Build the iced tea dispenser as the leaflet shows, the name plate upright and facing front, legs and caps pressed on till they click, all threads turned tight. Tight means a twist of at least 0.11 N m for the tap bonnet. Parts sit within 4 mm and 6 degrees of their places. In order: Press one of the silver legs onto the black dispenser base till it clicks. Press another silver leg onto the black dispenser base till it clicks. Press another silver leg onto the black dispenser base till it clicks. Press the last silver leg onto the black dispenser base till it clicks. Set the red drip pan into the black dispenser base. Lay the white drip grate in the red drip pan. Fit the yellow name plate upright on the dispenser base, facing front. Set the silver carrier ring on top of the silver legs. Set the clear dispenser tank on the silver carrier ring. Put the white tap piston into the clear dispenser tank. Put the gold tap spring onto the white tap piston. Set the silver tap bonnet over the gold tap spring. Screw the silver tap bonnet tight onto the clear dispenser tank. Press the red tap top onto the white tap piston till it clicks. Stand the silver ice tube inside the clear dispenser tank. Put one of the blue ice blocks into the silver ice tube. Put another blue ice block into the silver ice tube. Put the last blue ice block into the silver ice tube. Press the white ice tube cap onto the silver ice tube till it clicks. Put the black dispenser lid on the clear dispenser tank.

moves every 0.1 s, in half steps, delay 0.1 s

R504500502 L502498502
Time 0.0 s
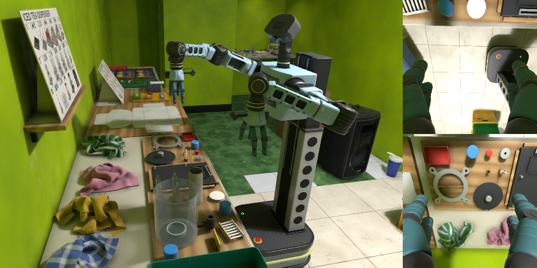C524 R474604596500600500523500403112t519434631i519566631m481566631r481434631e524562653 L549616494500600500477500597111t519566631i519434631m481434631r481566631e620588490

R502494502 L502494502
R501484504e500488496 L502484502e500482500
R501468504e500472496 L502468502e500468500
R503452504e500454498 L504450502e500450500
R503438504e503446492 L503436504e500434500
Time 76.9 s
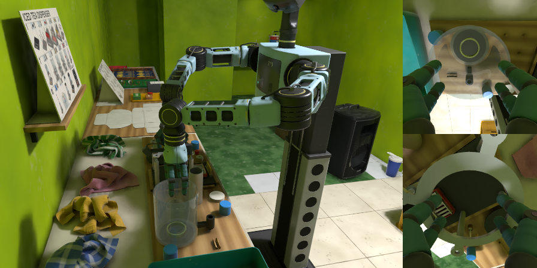C524 R473634525500600500405500531074t518454631i519545631m481545632r481455632e498558595 L483624442500600500479500598077t519547631i519453631m481453631r481547631e558559427

R501510504t501472492m500538487r500464488
R501510504t501471492i500543484r500463488
R502510502m500539486r500462487
R502510502m500540486
R502510502t501470491i500544483m500540485r500461486
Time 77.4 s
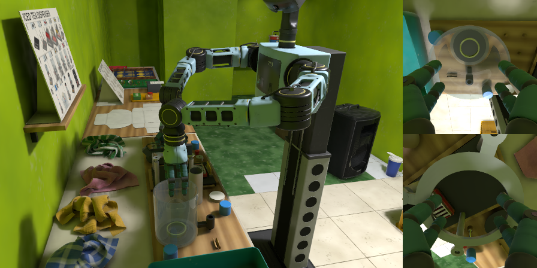C524 R473637525501600500405501531074t518454631i519545631m481545632r481455632e498560595 L483624442500600500479500598077t519547631i519453631m481453631r481547631e558559427

R501510504t501469491m500541485
R501510504i500545482r500460485
R501510504m500542484r500459485
Rt501468490
Rm500543483r500458484
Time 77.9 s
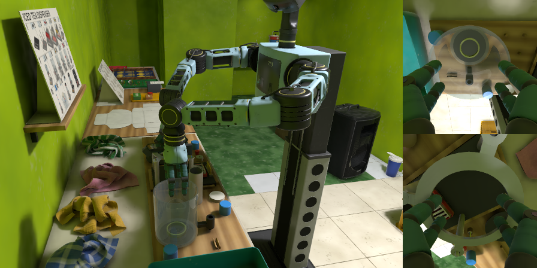C524 R473640525501600500405501531074t518454631i519545631m481545632r481455632e498561595 L483624442500600500479500598077t519547631i519453631m481453631r481547631e558559427

R504500502500500500500t501467490m500544483
Rm500544482r500457483
Rr500456483
Rm500545482
Ri500546482m500545482r500456482
Rr500455482
R501500504t502466490
R501500506t502466490
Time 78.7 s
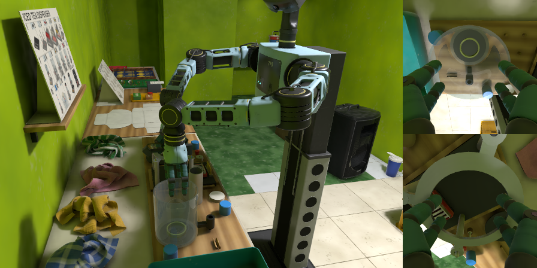C524 R473640525500600501405500531074t518454631i519544631m481545631r481455632e498561594 L484624442500600500479500598077t519547631i519453631m481453631r481547631e558559427

Rt502466489
hold
hold
Rt501471491i500537487m500537487r500462486 L502500502
R502498502t500495499i500507499m500506499r500493499 L502508502
Rt500501499i500498500m500498500r500501499 L502520502
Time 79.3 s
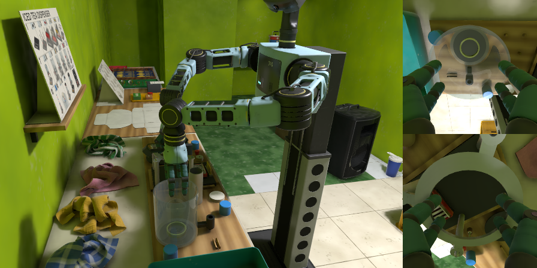C524 R473640526500600500405500531074t518453632i519543631m481544631r481454631e498561595 L484625442500600500479500598077t519547631i519453631m481453631r481547631e558559427

R504496502t500503500i500497500m500496500r500503500 L502534502
R504494502t500504500i500496500r500504500 L502544502
R502480502t500505500m500496500r500505500 L502544502500500502500
R501464504t500505500r500505500 L504538500
R504440513498502500500t500501500i500498500m500498500r500501500 L502524500
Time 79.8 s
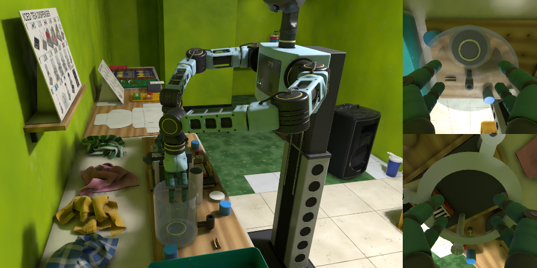C524 R473638526501600500405500531066t518458631i519540631m481540631r481458631e498561595 L483632442500600500479500598077t519547631i519453631m481453631r481547631e558562428

R510424530496504501500t500516498i500474496m500475496r500525496 Lt500506500i500494500m500494500r500506500
R523430561492506503500t500501500i500498500m500498500r500502500 L502504502t500511500i500489500m500489500r500511500
R537450595489510505500t500514498i500482497m500482497r500519497 Lt500510500i500490500
R546482620487512504500t500504501i500497501m500497501r500503501 L501500504i500492500m500493500
R548506633485512504500t500512501i500489501m500489501r500511501 Lt500507499i500491499m500492499r500507499
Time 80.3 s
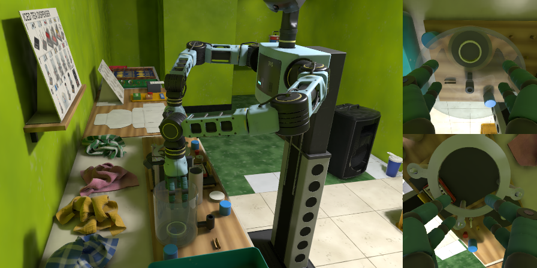C524 R477626535498600496406500535039t518470630i519525630m481525630r481474630e497554607 L483634442500600500479500598088t519553632i519449632m481448632r481553632e558563428

R550526633485514504500t500511501i500498501m500498501r500508501 Lt500508498i500490498m500491498r500508498
R550542631485514504500t500510500i500496501m500496501r500504501e557512642 L502498502t500509497i500490497m500490497r500509498
R548562621485514506500i500496500m500496500r500504500 L502486502t500510497i500488497m500489497r500510498
R545578608485512506500t500515494i500476491m500476491r500523491 L502468502t500511497i500487497m500488497r500511498
R536592583489510505500t500501500i500498500m500498500r500502500 L502438502t500512497i500486496m500486496r500511497
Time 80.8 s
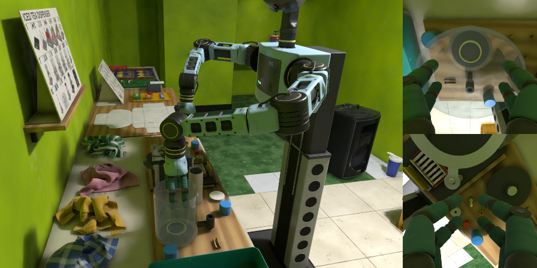C524 R485633560493599486410500543018t518483631i519517631m481517631r481482631e506555637 L483634442500600500479500598088t519553632i519448633m481448633r481553632e557563428

R529596560492508503500r500497501 L503410504t500513496i500484495m500485496r500512496
R518586536 L502386516t500513496i500483494m500483495r500512496e498458498
R510568519 L498374530t500514496i500482494m500482495r500513496e494452503
R505542509 L496374552t500515495i500480493m500481494r500514495
L493384574t500516495i500479493m500480494r500515495
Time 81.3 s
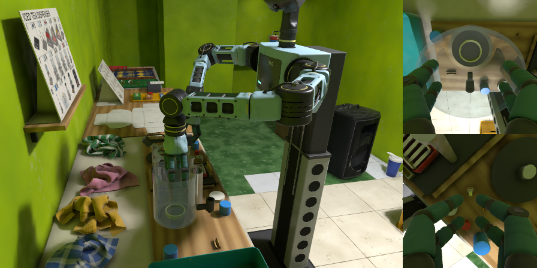C524 R489649570490598481412500547016t518484631i519516631m481516631r481484631e513562646 L483618444499600500479500598088t519554632i519449633m481448633r481554632e559557427

L490404599i500478493m500479493r500516495
L490424618t500517494i500477492m500478492r500517494
L488444630t500518494i500475491m500476492
L487458635t500519493i500474490m500475491r500518493
R502500500 L487466639t500520493i500473490m500474490r500519493
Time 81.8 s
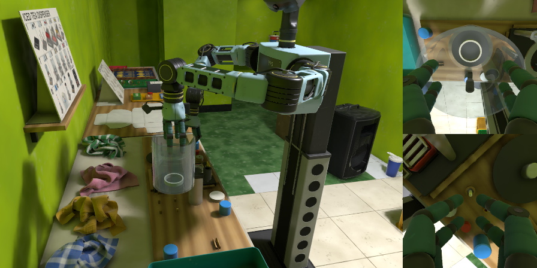C524 R489652570490598481412500547016t518484631i519516631m481517631r481484631e513563646 L481599465500600499479501598088t518553632i519448633m481448633r481553632e552550432

L487470639t500521493i500472489m500473490r500520493
L487472639t500522492i500471489m500472489r500521493
L487472639t500523491i500470487m500471488r500522492e436478579
L487472639t500524491i500468487m500470488r500523492
L487472639t500525491i500467486m500469487r500524491
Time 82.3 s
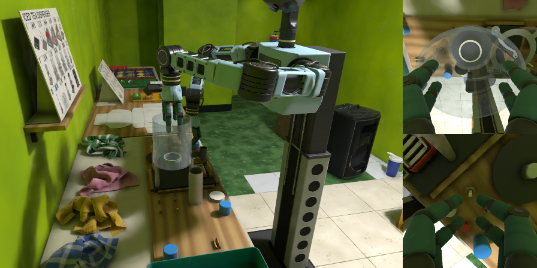C524 R489652570490598481412500547016t518484631i519516631m481517631r481484631e513563646 L477594492500600499479501598088t518553632i519449632m481448633r481553632e539547444

L487476639t500526490i500466486m500468486r500525491
L487484637i500465485m500467486
L489502624t501527489i500464484m500466485r500526490
L491520606t501528489i500463483m500465484r500527489
L495534570t501528488i500461482m500464483
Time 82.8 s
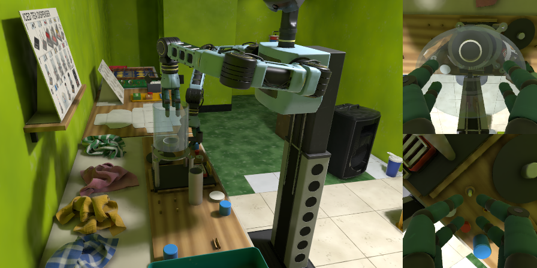C524 R489652570490598481412500547016t518484631i519516631m481517631r481484631e513563646 L474592519500600499479501598088t518554632i519449632m481448633r481554632e528544463

L500538536t501529487i500460481m500463482r500528488
L503528510t501530487i500459480m500461481r500529488
Lt501531487i500458480
L504504497t501532486i500457478m500460480r500531487
Li500456477m500459479r500531486
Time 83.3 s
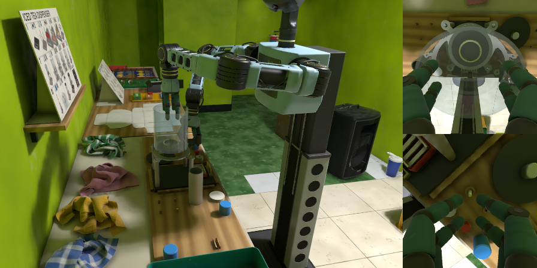C524 R489652570490598481412500547016t518484631i519516631m481517631r481484631e513563646 L473598526500600500479500598089t518553632i519448633m481448632r481554632e526547470

Lt501533485i500455476m500458478r500532485
Lm500457477r500533485
Lt501534485i500454475m500456477
Lm500455476r500534484
R502498496 Lr500535484
Lt501534484m500454475r500536483
R502498496 Lr500537483
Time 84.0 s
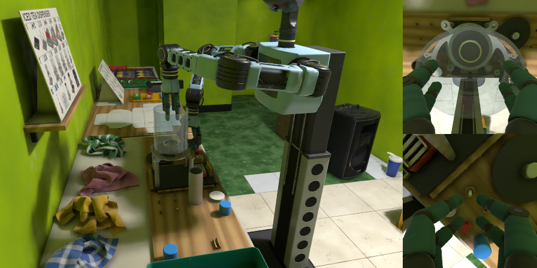C524 R489652570490598481412500547016t518484631i519516631m481517631r481484631e513563646 L473598526500600500479500598089t518554632i519448633m481448632r481554632e526547470

Lr500537482
Lt501535484r500538481
R502498498 Lr500539480
hold
Lr500540479
L502498498
L502502496r500541478
L505506495500500498500r500542477
L505508493
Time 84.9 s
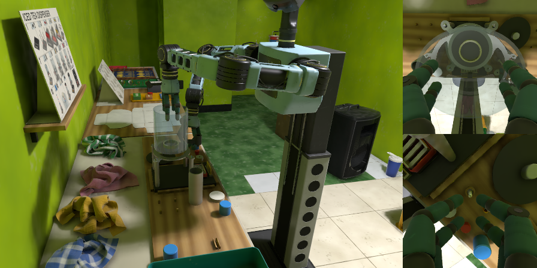C524 R489652570490598481412500547016t518484631i519516631m481517631r481484631e513563646 L473599526500600500479500598089t518554633i519448633m481448632r481554632e526547470

L505510493r500543476
L505510495
L504510499t502534484
L504510499
L504510499r500544475
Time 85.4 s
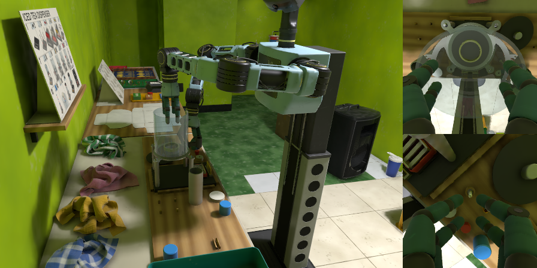C524 R489652570490598481412500547016t518484631i519516631m481517631r481484631e513563646 L473601525501600500479500598089t518554633i519448633m481448632r481554632e526549469

L504508499
L502506498
hold
hold
hold
R502514500
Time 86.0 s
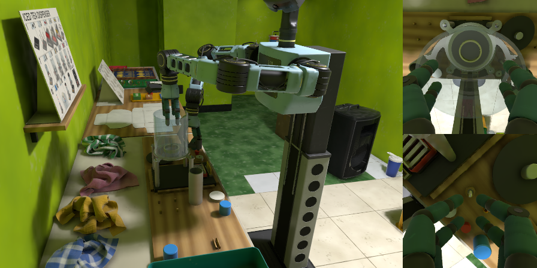C524 R489652570490598481412500547016t518484631i519516631m481517631r481484631e513563646 L473603525501600500479500598089t518554633i519448633m481448632r481554632e526550469

R500530500
R500542500 L504502499
R502542498t500505500i500495500m500495500r500505500
R502532498
R502518498t500505500i500495500m500495500r500505500
